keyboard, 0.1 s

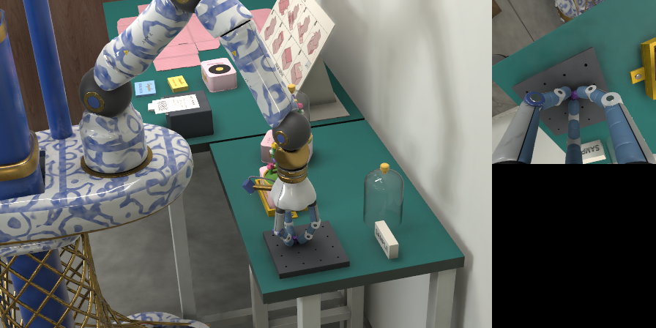R 43 1022 1360, 0 100 1, 69 0 73, 12, tips 0 -14 147, 12 6 147, -13 7 147. Base. Camera 1053, -3 53 85, 100 5 0

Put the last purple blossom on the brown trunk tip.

> x12
